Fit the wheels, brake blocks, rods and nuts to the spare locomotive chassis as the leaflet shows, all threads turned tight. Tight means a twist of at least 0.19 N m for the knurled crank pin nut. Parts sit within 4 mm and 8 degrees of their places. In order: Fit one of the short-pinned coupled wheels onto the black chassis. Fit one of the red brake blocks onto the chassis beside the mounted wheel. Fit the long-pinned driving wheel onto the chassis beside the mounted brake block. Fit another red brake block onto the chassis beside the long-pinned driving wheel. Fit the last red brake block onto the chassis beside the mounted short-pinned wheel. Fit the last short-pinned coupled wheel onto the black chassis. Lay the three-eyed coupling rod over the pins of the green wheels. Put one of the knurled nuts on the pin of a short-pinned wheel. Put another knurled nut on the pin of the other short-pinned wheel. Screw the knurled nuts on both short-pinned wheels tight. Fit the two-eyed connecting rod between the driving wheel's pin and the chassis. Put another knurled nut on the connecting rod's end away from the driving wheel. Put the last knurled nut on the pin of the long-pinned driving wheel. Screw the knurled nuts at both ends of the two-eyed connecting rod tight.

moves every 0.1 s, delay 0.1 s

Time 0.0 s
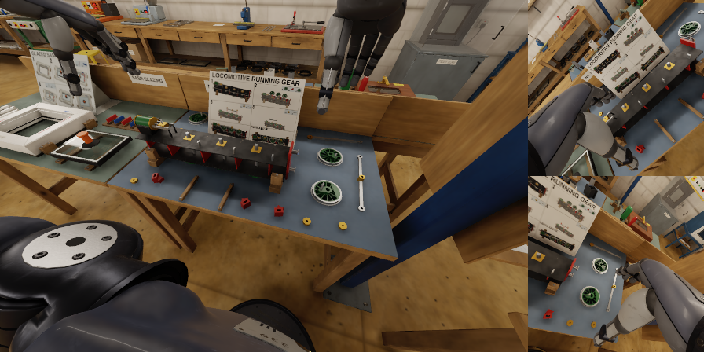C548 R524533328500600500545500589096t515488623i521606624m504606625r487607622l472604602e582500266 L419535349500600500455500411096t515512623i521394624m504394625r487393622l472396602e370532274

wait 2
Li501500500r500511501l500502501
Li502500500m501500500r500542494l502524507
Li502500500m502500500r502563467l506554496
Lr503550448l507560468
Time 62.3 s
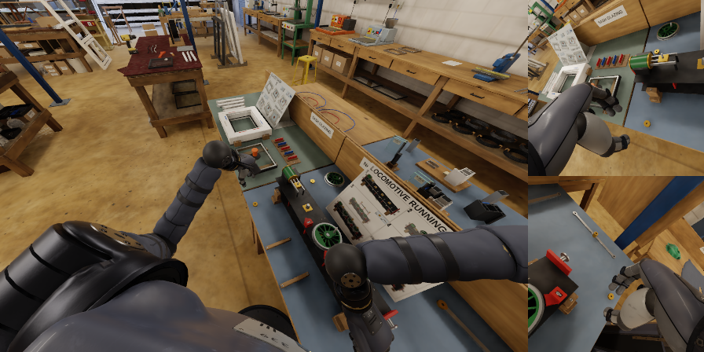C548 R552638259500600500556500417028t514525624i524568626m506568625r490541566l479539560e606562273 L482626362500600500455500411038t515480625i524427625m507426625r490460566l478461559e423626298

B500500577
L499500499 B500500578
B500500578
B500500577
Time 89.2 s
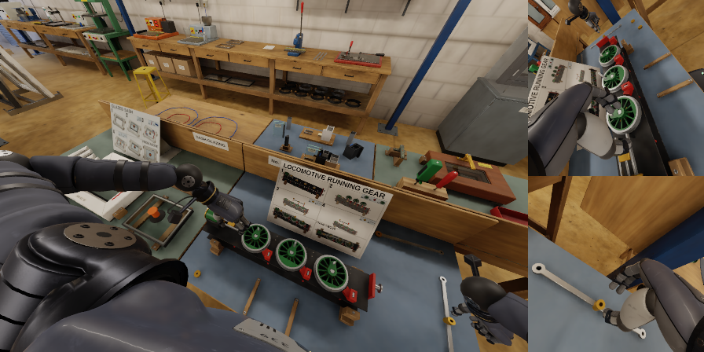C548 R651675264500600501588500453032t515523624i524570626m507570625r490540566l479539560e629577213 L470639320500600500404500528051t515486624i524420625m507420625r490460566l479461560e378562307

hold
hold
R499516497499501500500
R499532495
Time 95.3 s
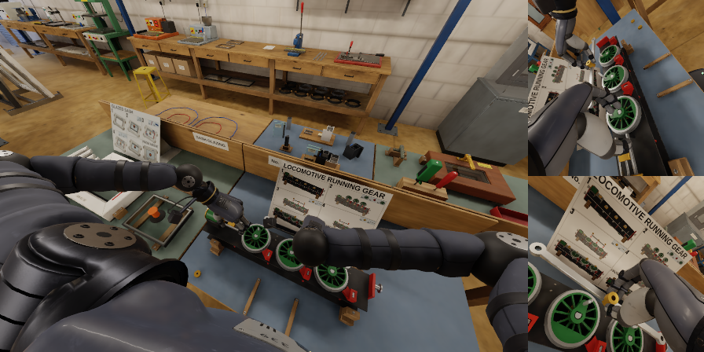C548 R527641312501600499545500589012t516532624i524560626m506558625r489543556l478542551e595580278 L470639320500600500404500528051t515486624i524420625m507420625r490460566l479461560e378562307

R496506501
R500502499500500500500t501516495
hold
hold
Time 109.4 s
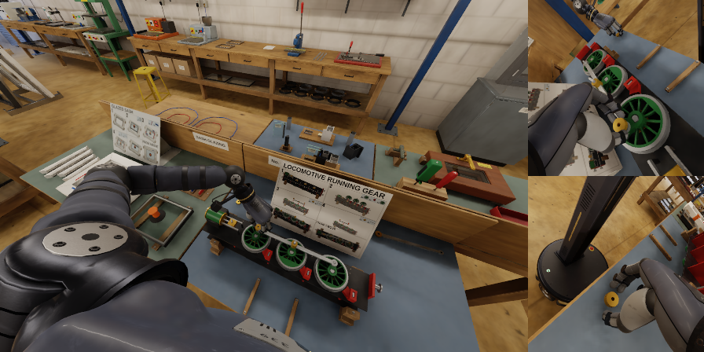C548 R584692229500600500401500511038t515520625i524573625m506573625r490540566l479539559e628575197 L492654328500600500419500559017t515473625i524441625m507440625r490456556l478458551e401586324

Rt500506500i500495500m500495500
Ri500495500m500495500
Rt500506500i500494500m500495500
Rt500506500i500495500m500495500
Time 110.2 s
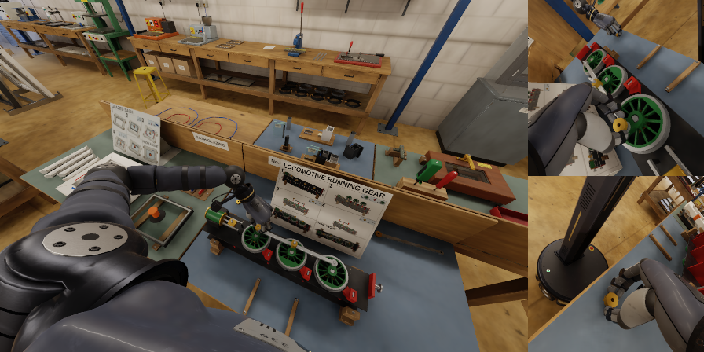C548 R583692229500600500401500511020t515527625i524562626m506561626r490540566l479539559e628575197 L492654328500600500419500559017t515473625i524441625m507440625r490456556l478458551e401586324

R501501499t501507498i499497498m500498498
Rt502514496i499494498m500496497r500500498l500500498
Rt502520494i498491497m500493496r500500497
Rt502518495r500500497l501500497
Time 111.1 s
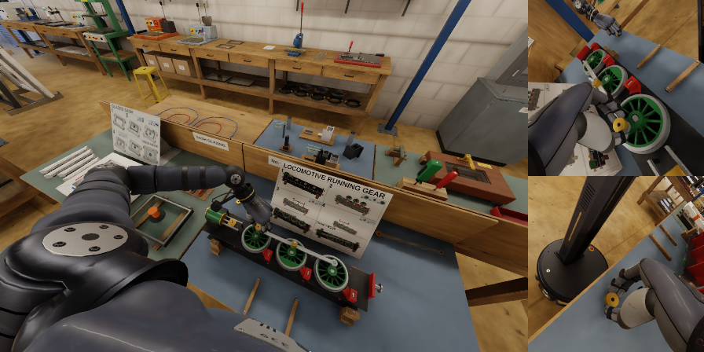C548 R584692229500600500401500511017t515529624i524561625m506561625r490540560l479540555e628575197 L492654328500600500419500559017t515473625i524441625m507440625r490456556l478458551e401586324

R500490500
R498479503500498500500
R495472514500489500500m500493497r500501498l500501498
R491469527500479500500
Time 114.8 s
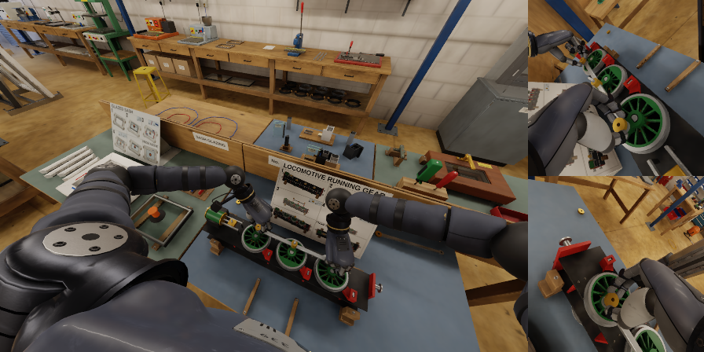C548 R555655298500600501507501400017t514529624i525560625m506561625r490543556l478542551e600571277 L492655328500600500419500559019t515473625i524440625m506439625r490456556l478458551e401587324

Lt500503500i500496500m500497500
L500501500t501504500i500496500m500496500
R500500500 L500500500501500500500t501505500i500492500m500491500r500502504l501502503
Lt500502500i500493500m500493500r500501503l500501503
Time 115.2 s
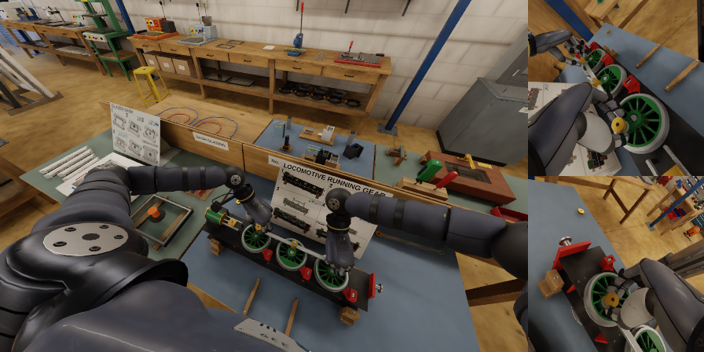C548 R555655298500600500507500400017t514529624i525560625m506561625r490543556l478542551e600571277 L492655328500600500420500559025t515476625i524436625m506436625r490456556l478458551e401587324

Lt500499500m500496500r500502506l500501504
Lr500501503
Ll501502504
Rt503520494 L500499502r500500502
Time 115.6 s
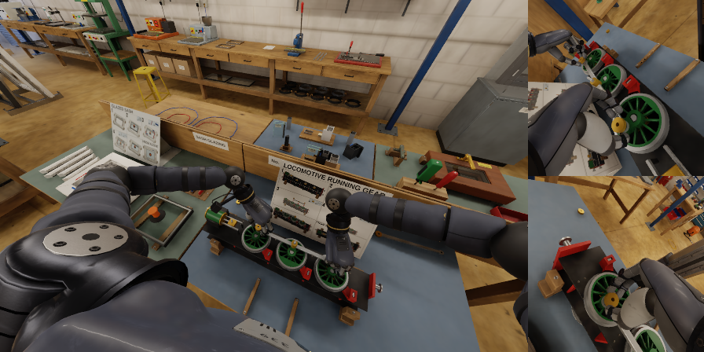C548 R555655298500600500506500400017t514529624i525560625m506561625r490543556l478542551e600571277 L492655328500600501420500559033t515478625i524430625m507429625r490459561l478459555e401587324

L499498503500497500500r500500503l501501503
L499499502500481500500r500500502
L500500500500464500500r500500502
L500500499500458500500l500500501e480496483
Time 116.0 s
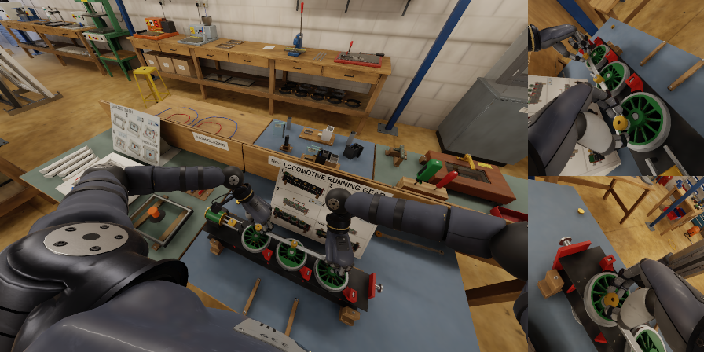C548 R555655298500600500507500400017t514529624i525560625m506561625r490543556l478542551e600571277 L491655329500600501413499549033t515477625i524430625m507429625r490459564l479461559e399585323

L500499498500459500500e483509477
L501500499500460499500r500501501e487522471
L501501500500459500500e492529470
L500500500500457500500
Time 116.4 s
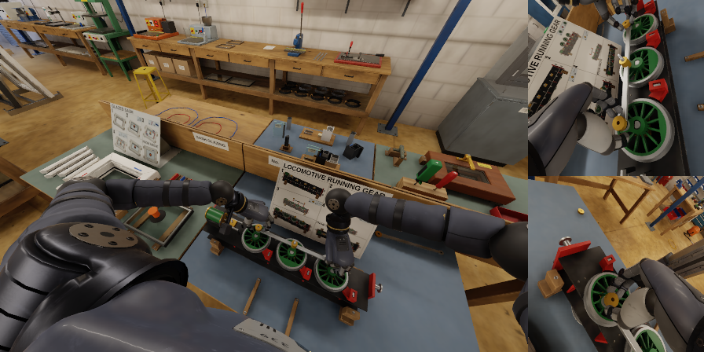C548 R555655298500600500507500400017t514529624i525560625m506561625r490543556l478542551e600571277 L492655328500600500401500489033t515477625i524430625m507429625r490459565l479461560e391589313

L500500501501453500500
L500500501501451500500
L500500501501450500500
L500500500500450501500
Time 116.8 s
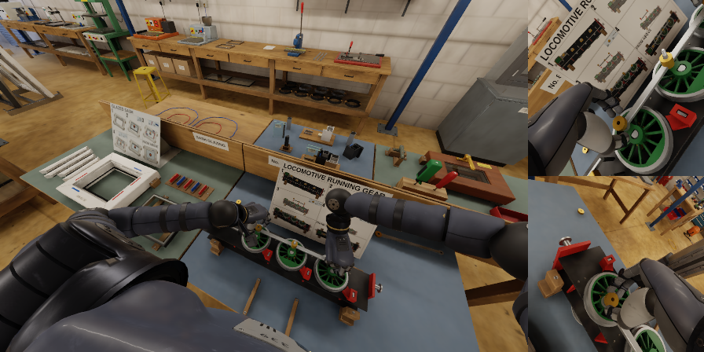C548 R555655298500600500507500400017t514529624i525560625m506561625r490543556l478542551e600572277 L491655329500600500431500428033t515477625i524430625m507429625r490460566l479461560e394605301

L500500499500450501500
L501500499500453501500
L501501499500471501500
L501501499500490502500
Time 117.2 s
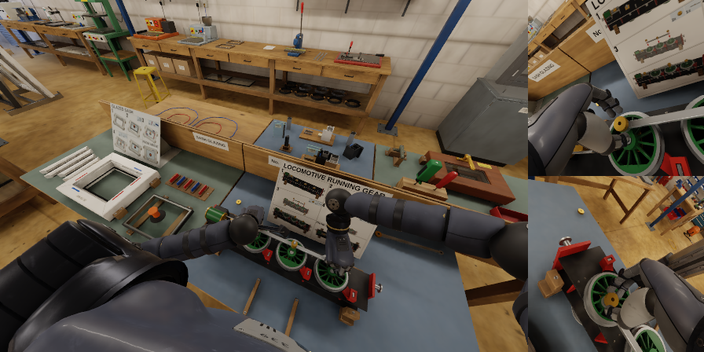C548 R555655299500600500507500400017t514529624i525560625m506561625r490543556l478542551e600571277 L491655329501600500498500400033t515477625i524430625m507429625r490460566l479461560e413626288

hold
Lt500494500i500503500m500505500
Lt500487500i500511500m500512500
Lt500487500i500511500m500512500
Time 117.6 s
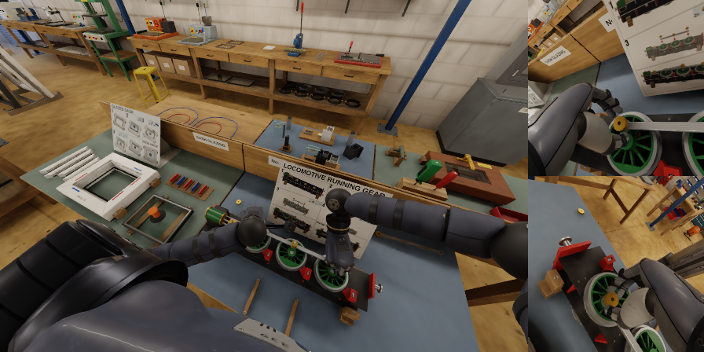C548 R555655298501600500507500400017t515529624i525561625m506561625r490543556l478542551e600571277 L491655329500600501507501400031t515476625i524430625m507430625r490460566l479461560e416628287

Lt500498499i500503500m500500499
Lt501493497i499499499m500500498r500500499l500500499
Lt502485495i499502498m499504497r500500497l501500497
Rt504520493i497489496 Lt502480493i499506497m499508497
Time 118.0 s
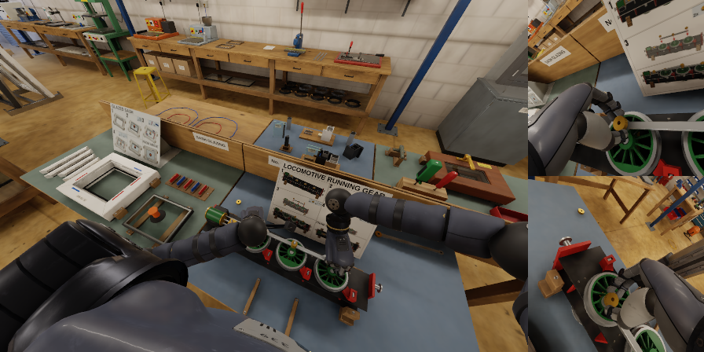C548 R555655299500600500507500400017t515529624i525561625m506561625r490543556l478542551e600571277 L491655329499600500506500400020t515471625i524436625m507436625r490460565l478461559e416628287

L500500501i499507498r500500497l501499497
R500500500500504500500 L500501501500503500500t502480494i499509498m500509497r500500497l501499497
R500500500500522501500 L500501502500521500500t502481494r500500497e474483513
R500500500500541501500 L500500502500541500500m500508497r500500497l500500498
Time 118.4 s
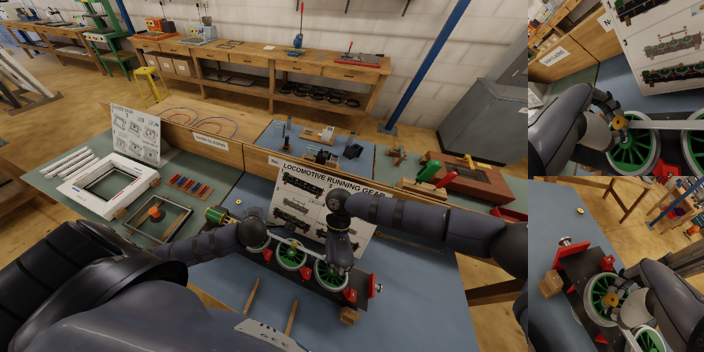C548 R555655299500600501504500400017t515529624i524561625m506560625r490543556l478542551e600572277 L491655328499600500505500400017t515469624i524436625m506437624r490460562l479460556e416628287

R500500500500549500500e525506474 L500500501500549500500t501480493r500499497l500500498
R500500500500550500500 L500501500499551500500
R500500500501550501500e528501466 L500501500499551499500r500499498l500499498
R501500500501550501500 L500501500499550499500
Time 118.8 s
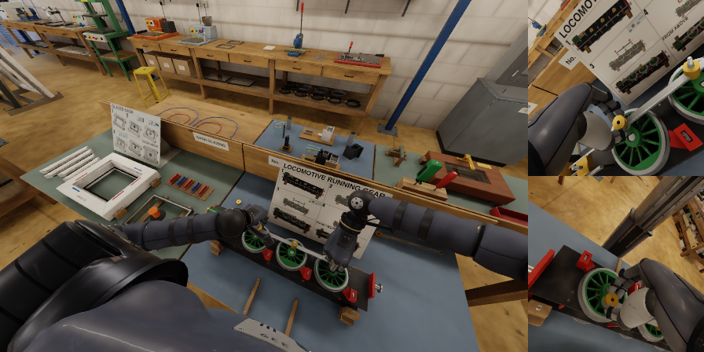C548 R555655298501600500433501426017t516529624i524561625m506560625r490543556l478542551e614574262 L492656329499600500433499426017t516469624i524437625m506438624r490459558l479460553e394604302

R501500500500547501500 L500501499499547500500
R500500500500543501500e520496467 L500501500499544500500r499499499l500499499
R500500499501541500500t502520494 L500500500499542499500
R500500499501540500500 L499500500499540499500
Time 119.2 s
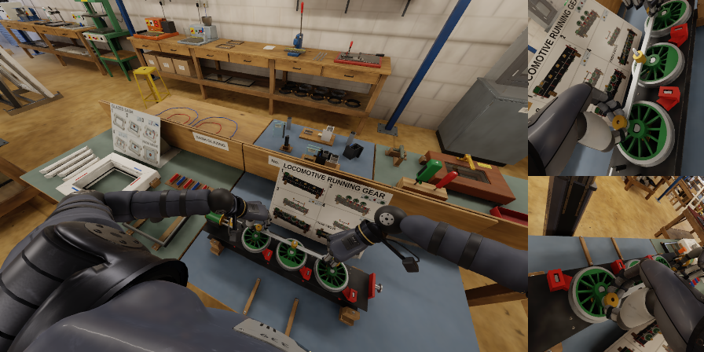C548 R555655299500600500402500478017t516529624i524561625m506560625r490543556l478542551e621574251 L491655329498600500402499478017t516469624i524437625m506438624r490459557l479459552e391592311

R500500500501538500500e511484482 L499500500500538499500r500498499
R500500499500534500500 L499500500500534500500
R499500499500531501500e506494487 L500501500499531500500
R498500499501529501500e505513478 L500501499499530500500t500482494i498509497
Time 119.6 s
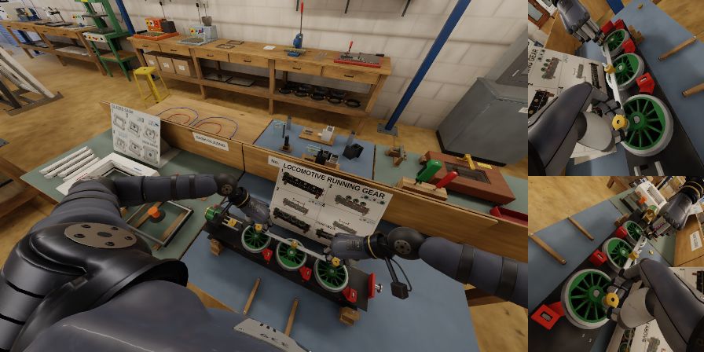C548 R555655299501600500408501540017t514529624i524560625m506560625r490543556l478542551e626568241 L491655329500600501408499539017t516468624i524436625m506437625r490457556l478458551e398591319

R498500498501530500500e503530469 L500500499500531500500
R499501498500533500500e498543464 L499500499500533501500
R500501499500535500500 L499500499500535501500
R500501498500540500500 L500501499500540500500e532505518
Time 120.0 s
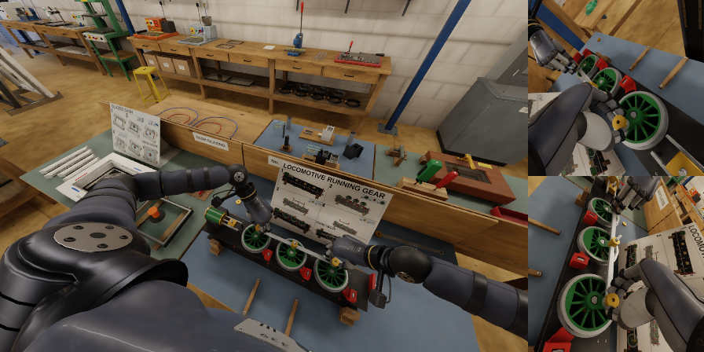C548 R554655299500600500437500578017t513529624i524560625m506561625r490543556l478542551e626583228 L491655329500600500437500578017t515469624i523437625m506437625r490457556l478458551e408594325

R499501499500547500500 L500501500500546500500
R499500499501550500500 L499500500500550500500e540499520
R499500499501551499500t506520494i498490497m500490496 L499500499500550501500
R499500499500551499500 L499501499501550501500
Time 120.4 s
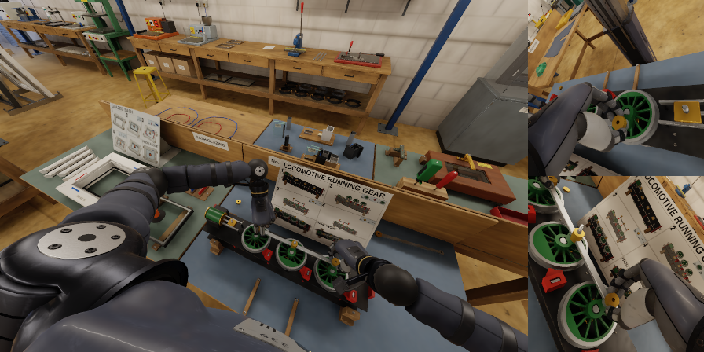C548 R555655299499600501502499600017t514529624i524561625m506561625r490543556l478542551e617601225 L491655329500600500503500600017t515469624i523437625m506437625r490457556l478458551e424594333

R498500499500550500500e463541521 L499500499500550500500e535487516
R497500499500536500500 L499500500500535500500e524481515
R497500499500515499500 L498500500
L498500500500502500500
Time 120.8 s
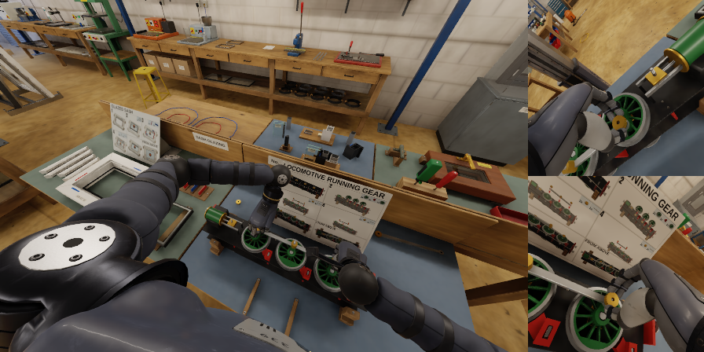C548 R555655299499600501557500582017t515529624i524561626m507561625r490543556l478542551e607611230 L491656328500600500558500582017t515469624i523437625m506437625r490457556l478458551e434590338

R498500500499500499500
R498500500
Rt502518495i498489496m499492496 Lt501483495i499507498
Rt501508498i499495498m500496498 Lt500492498i500503499m500504499
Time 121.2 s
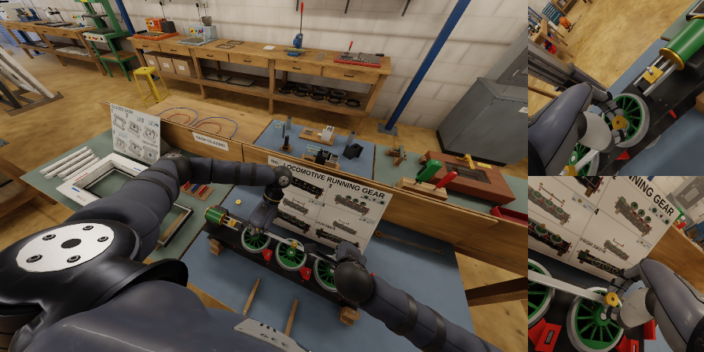C548 R555655299500600501560499580017t515529624i524561626m506561625r490543556l478542551e606612231 L491656329500600500560500580017t514469624i523437625m506437625r490457556l478458551e434590338

Rt500499500i500501500m500501500 Lt500501500i500499500m500499500
Rt500498500i500502500m500502500 Lt500501500i500498500m500498500
Rt500497500i500503500m500503500 Lt500502500i500497500m500497500
Rt501496500i500503500m500503500 Lt500503500i500496500m500496500
Rt500496500i500507500m500507500r500499502l500499501 L500500500t501505500m500496500r500501502l500501501
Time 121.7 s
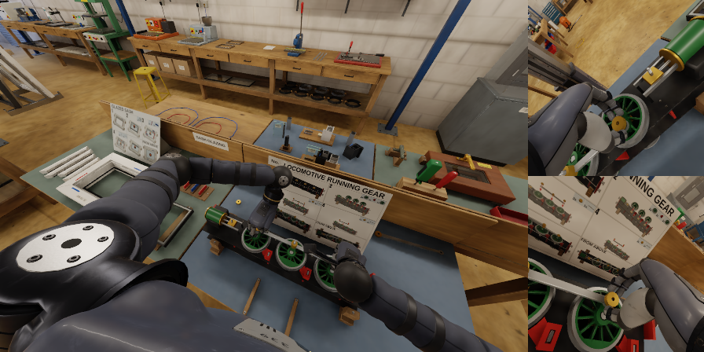C548 R555655299500600501559499580022t515527624i524564626m506564625r490543556l478542551e606612232 L491656329500600500559500580022t514472624i523435625m506435625r490457556l478458551e435590338

R500500499t500498500i500505500r500498506l501498505 Li500497500m500497500r500502506l501502505
Rr500499505l500499504 Lt501502500r500501504l500501504
Ri499500500m500501500r500499503l501498504 Lr500503504l500501503
Rm500499500r500500502l501498503 Lm500499501r500502504l500500502
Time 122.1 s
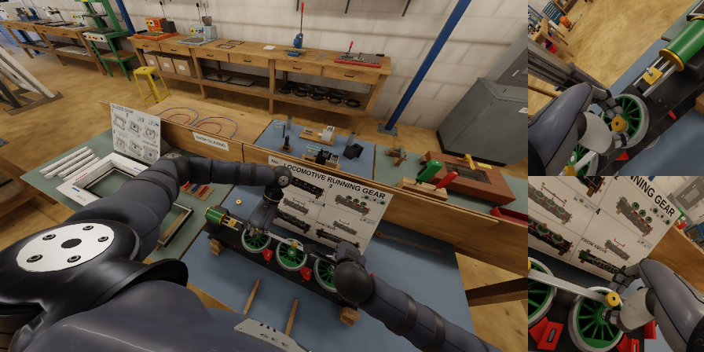C548 R555655298500600501559499580032t516524624i524570626m506570625r490541560l478540554e606612232 L491656329500600500559500581030t515476624i523431625m506431625r490458560l478460555e435590338

R501500500m500499500r500500502l501499503
Rr500500502 Lm500499500l501500502
R501500501500485500500r500500502l500500502 L500500500500485500500r500500502
R501500501500464500500r500500502 L500500500500464500500l500500502
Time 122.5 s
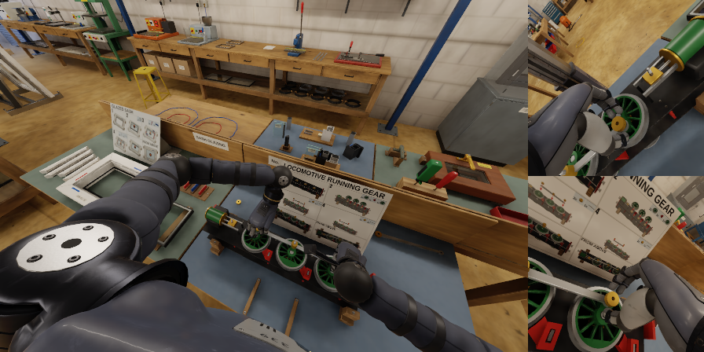C548 R555655298500600501557500582031t516524624i523570626m506570625r490541563l479539558e608611230 L492656328500600500557500582031t515476624i524431625m506430625r490460564l479460557e433590337

R500500500500452500500r500500502l500500501e535461481 L500500500500453500500r500499501
R499500499500449500500 L500500499500450500500r500499501
R500499499500449500500r500499501 L499499499500450500500e460496487
R499499499499450501500 L499499500500450499500l501501501
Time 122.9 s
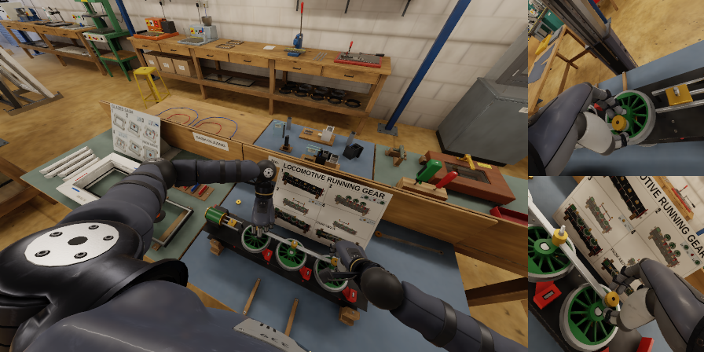C548 R555656299501600500490500599031t516524624i523570626m506570625r490541565l478539559e622594224 L491656329499600500489500599031t515477624i524431625m506430625r490460566l478460559e418590333

R500499500500454501500e516459512 L500500501501454499500
R500499501501459501500 L500500500500460499500
R500499501500463501500 L500500499500464499500
R501499501500466500500e502468529 L500500499500467499500
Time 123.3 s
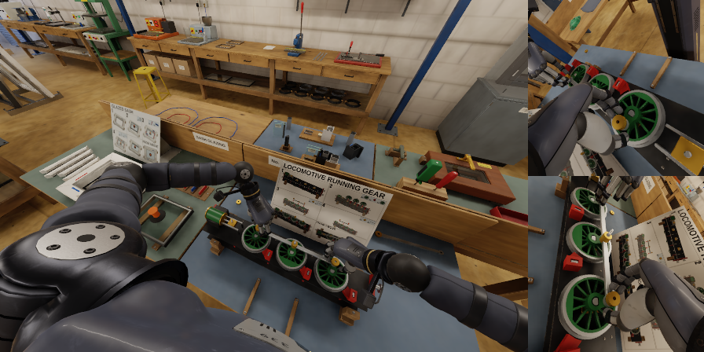C548 R555656298501600500430500572031t516524624i523570626m506570625r490540566l478539559e627578232 L491656329499600500430500571031t515476624i524431625m506430625r490460566l479461560e403587325

R502499501500469500500 L500500500500469500500
R501500501500470500500 L500499500500469500500
R499500500500467500500e493514511 L500500499501467500500
R499499499500463500500 L500500499501464500500e483507480
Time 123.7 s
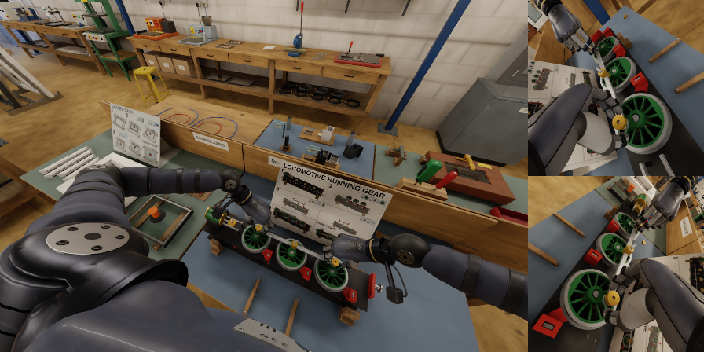C548 R555656299501600501407501537031t516524624i523570626m506570625r490540566l478539559e626572239 L491656329499600500407499536031t515476624i524431625m506430625r490460566l479461560e397585321

R499500499499460500500 L501500499500461499500e485521472
R499499501500458500500 L499500499500459500500e489527469
R499499501500458500500 L499500500500458500500
R500500500500456500500 L499501501501455500500
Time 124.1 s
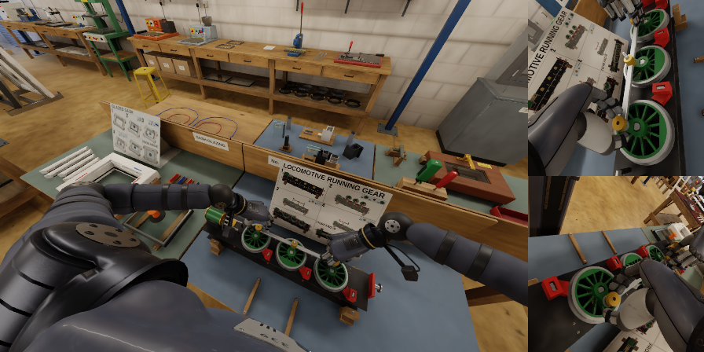C548 R555655299500600501404500471031t516524624i523570626m506570625r490540566l478539559e619578252 L491656328499600500404499471031t515476624i523431625m506430625r490460566l479461560e391594308

R500501500500452499500 L500500501501451500500
R500500500500450499500 L501500501501449500500
R500500500499450499500e473495535 L500500501500449501500
R501500500500450499500 L500500500500449501500
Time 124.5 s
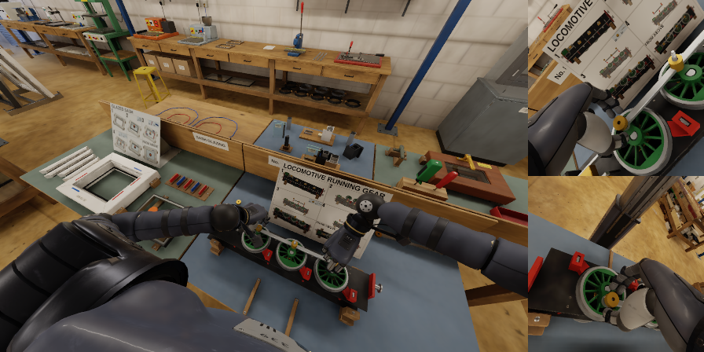C548 R555655299499600501440500420031t516524624i523570626m506570625r490540566l478539559e611579263 L491655329501600500440501420031t515476624i523431625m506430625r490460566l479461560e396608299

R501500500500450499500e475488529 L500501499500450501500
R501501500500465499500 L501501498500464501500
R501500500500486499500
L501500499500497501500
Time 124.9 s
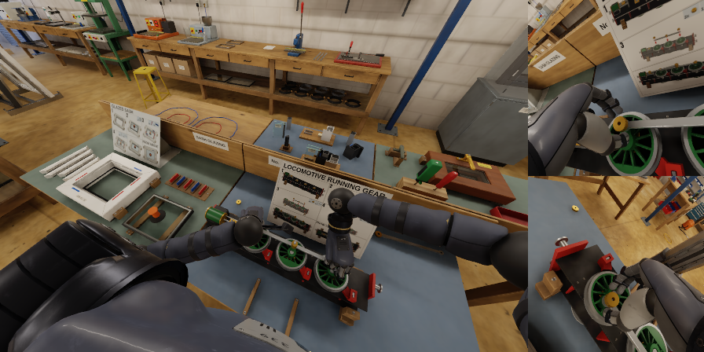C548 R555655299500600500506501400031t516524624i523570626m506570625r490540566l478539559e601575275 L492655329501600501506500400031t515476624i523431625m506430625r490460566l479461560e416627287

Rt499501500i500498500m500498500 Lt500498500m500501500
Rt499505500i500494500m500495500 Lt500494500i500503500m500505500
Rm500495500 L500501500
Rt500505500i500495500m500495500 Lt500495500i500503501m500505500
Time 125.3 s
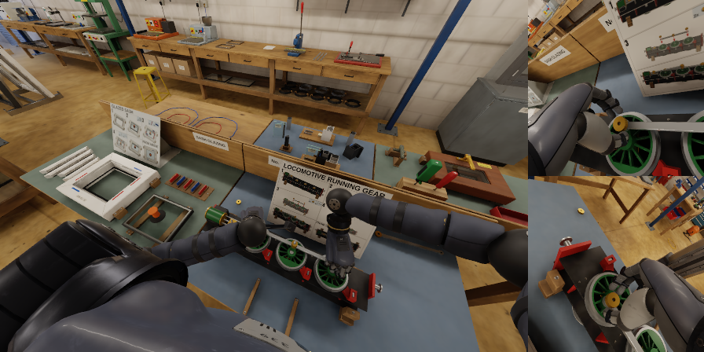C548 R555655299500600500506500400028t515525624i523567626m506568625r490540566l478539559e601575275 L491655329500600501507501400028t515474625i523431625m506431625r490460566l479461560e416627287

Rt500501500i500498500m500499500 Lt500501500i500503501m500504500
Rt501509497i500495498m500496498r500500499l501501499 L500500500i500504500
Rt502517495i499492497m499493497r500500497l501501498 Lt501494498i500501499m500501499r500500499l500500499
Rt502519494i499491497m499492496l501501497 Lt501486497i500504498m500504498r500500497l500500498
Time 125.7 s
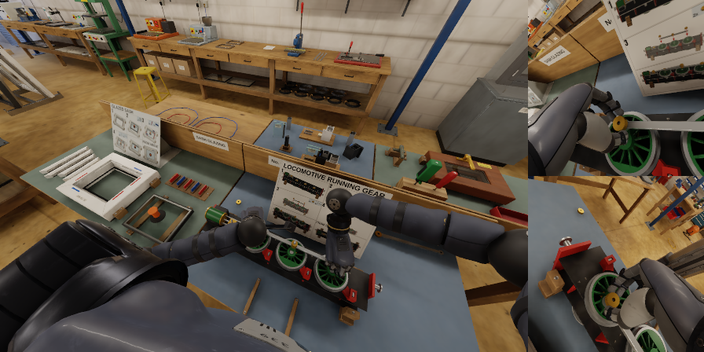C548 R555655299500600501506500400020t515528624i524563625m506564625r490540566l478539559e601575275 L491656329500600501507501400022t515474625i524436626m506437625r490460566l479461560e416627288

Rt502519494i498490497m500491496r500500497 L500500500500501500500t501488498i500502499m500503499l501500497
R500500499500515500500r500500497l500500498e507500494 L500500500500515500500t501488497i499504499m500504499r500500497
R500500500500536500500i499491497m500492497r500500497l500500498 L500500501500536501500t501486496i499505499m500506498r500500497l501499497
R499500500500547501500t502517495i499492498m499493498r500500497l500500498e524505475 L500500501500547500500t501485496i499506499r500500497
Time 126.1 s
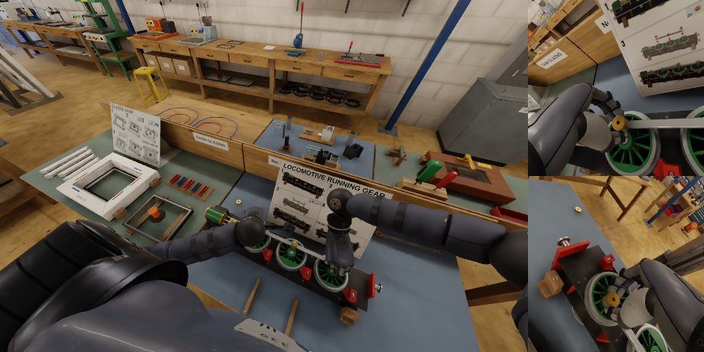C548 R555655299501600501489501401018t515530624i523561625m507563624r490540561l479540556e604575272 L491656329500600500490500401018t516470624i523436625m506438625r490460563l479461557e408622291

R500500500501550501500t502516495i499493498r500501497l500501498 L500500501500550500500r500500497l500500498
R500500500500550501500t502514496m500494498r500501497l500501498 L500500500499551500500t500484495i499506498r500500497l500500498
R500500500500550501500t502512497i498494498m500495498l500501498e526501464 L500500500499551500500t500485496l500500498
R500500500500547500500t501511497m500496498r500501498l500501498 L500500500499548499500t499487496i499505498m500505498r500499497l500499498
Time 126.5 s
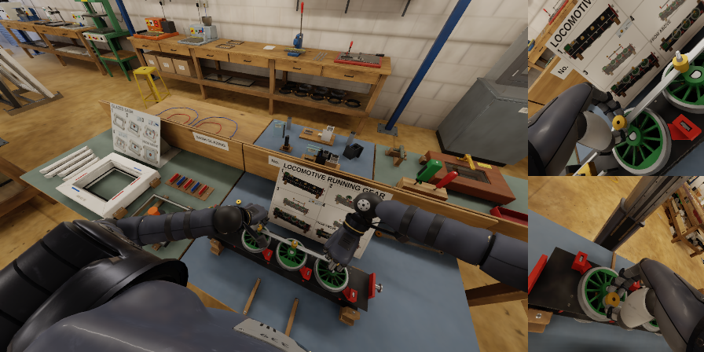C548 R555655299500600500423500436018t515530624i524561625m506563625r490541558l478541553e616577258 L492656329498600500424499435017t516470624i524436625m506438625r491460559l479460554e392601304

R500500501501544500500t501510497i499495498 L499500500499545499500t499488497
R500500501501542501500m500496499r500501499e517497468 L499500500499542499500t499489497l500499499e502471525
R500500500501540501500t502511497r500502499 L499500500499540499500t499489497r499499499l500499499
R500500500500539500500t502513497i499493498m500494498 L499500501499539500500
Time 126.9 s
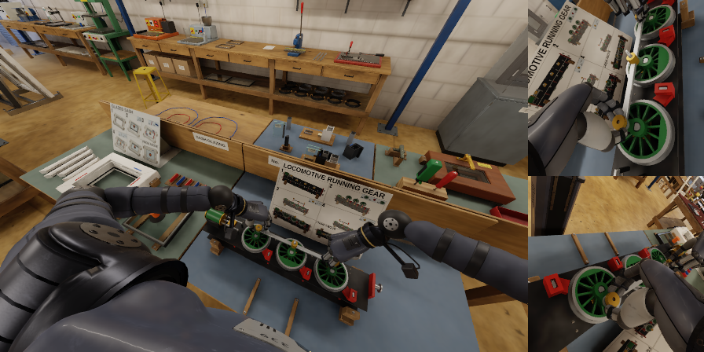C548 R555655299500600500401500490018t514530624i524562625m506563625r490542556l478542551e622576247 L491656329499600501401499489018t516469624i523436625m506437625r491459557l479459552e391590313

R500500500500537500500 L499500500500537500500
R500500500500534500500 L499500500500535500500r500498499
R499500500500532501500t502512497e504509479 L499500500499533500500
R499500500500534501500t502511497i498494498e500529469 L500500500499534500500
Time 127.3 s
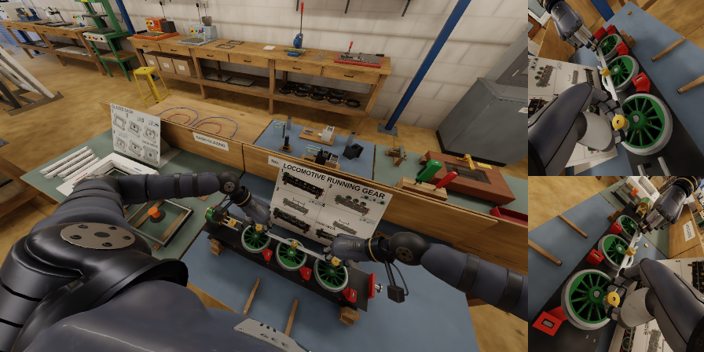C548 R555656299501600500410501544018t514530624i524562625m506563625r490543556l478542551e626574238 L491656329500600501410499543018t516469624i523435625m506437625r490458556l478459551e398590319

R500500499500537500500m500495498e495539465 L500500500500537500500
R500501499500539499500t503510497i499496499m500496498 L499500499500539501500t499493498i500504499m500505498l500499500
R500501500500543499500t503509498 L499500499500543501500
R500500501501547500500i499495499 L499500500500546501500
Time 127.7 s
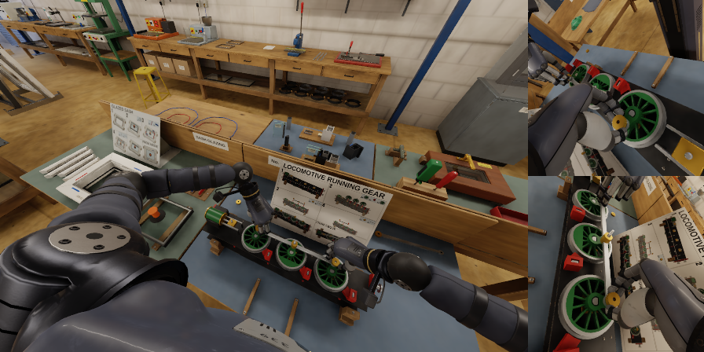C548 R555655298500600500446500584018t514530624i524562625m507564625r490543556l478542551e624587225 L491656329500600501446500584018t515469624i524436625m506437625r490457556l478458551e409594326

R500500501501550500500t503510497i499494498m499494498 L499500500500548501500e539498519
R500500500500551500500t503511497 L499500500500550501500
R500500500500551500500m500495498 L499500500500550500500t500491497e536495515
R500500500500549499500 L499500500499547500500e533485517
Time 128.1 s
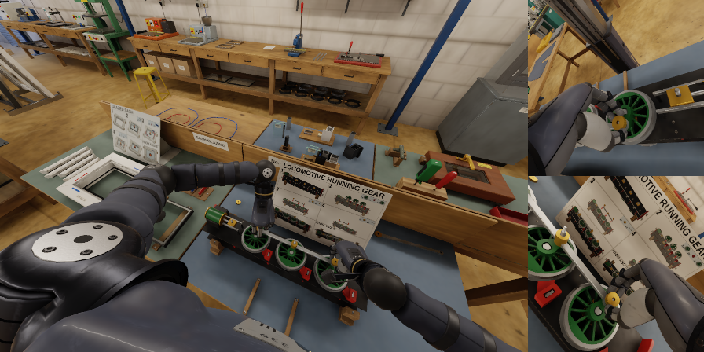C548 R555656299499600501516500599018t515530624i524562625m506563625r490543556l478542551e615605223 L491656329500600501517499599018t515470624i524436625m506437625r490457556l478458551e425595333

R499500500499532499500 L499499500500531501500t500490497
R499500500499512499500 L499499500500511501500t500488497i499504499m500505498
Lt501485496i499505499m500507497
Lt501484495i499506498m500508497
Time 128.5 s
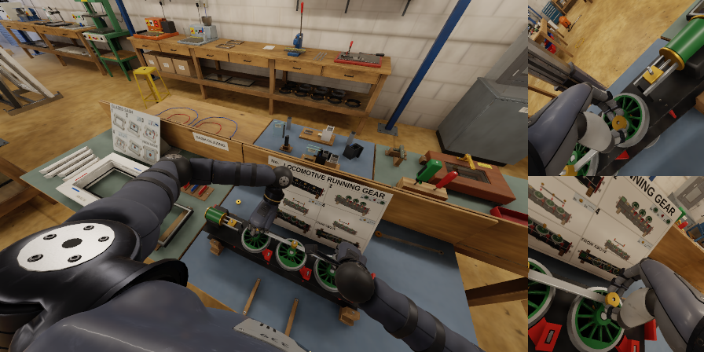C548 R555655299499600501560500580018t515530624i524562625m507563625r490543556l478542551e604616228 L491656329499600500560500580018t514470624i524437625m506437625r490457556l478458551e435590338

Rt501509498i499495499m500496499 L498500500t501486496i499505499m500507498
Rt501504499i500498499m500499499 Lt500495499i500502500m500502499
Rt500499500i500501500m500501500 Lt500501500i500499500m500499500
Rt500498500i500502500m500502500 Lt500502500i500497500m500498500
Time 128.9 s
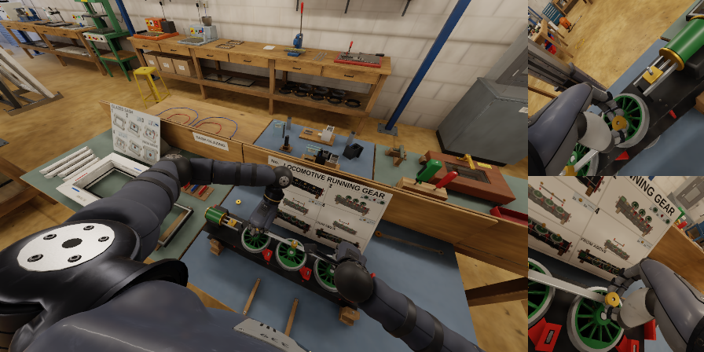C548 R555655299500600501560500580020t515529624i524563625m507564625r490543556l478542551e603616228 L491656329499600500560500580019t514471624i524437625m506437625r490457556l478458551e435590338

R499500500t500497500i500503500m500503500 Lt500503500i500496500m500497500
Rt500496500i500504500m500504500 Lt501503500i500496500m500496500
L501500500i500498500e500496502
Ri500503500m500502500r500498504l501498502 Lm500497500r500501502l500501501e501497502
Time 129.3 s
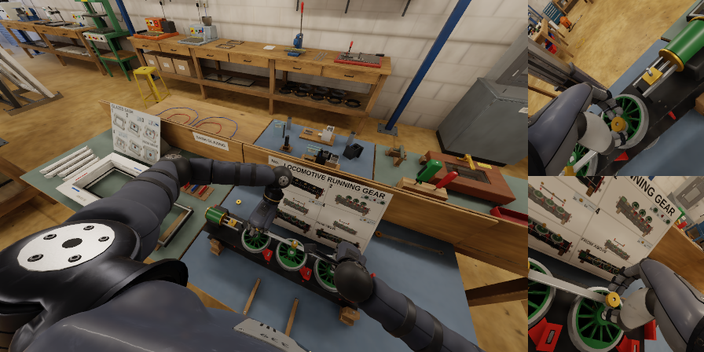C548 R555655299500600501560500580027t515525624i524566625m507568625r490543556l478542551e604616228 L491656329499600500559500581027t514474624i524433625m506433625r490457556l478458551e435590338

R501500499500498500500i500502500m500501500l501497503 L501499500500498500500t500501500i500499500r500504504l501502505
R501500500500481500500i499502500m500501500r500498507l500498505 L500500499500481500500t500501500i500498500r500501505l500501503
R500500500500461500500e533467485 L500500499501461499500r500501503l501502505
R499499499500451500500l501500503 L499500500500452499500r500499504
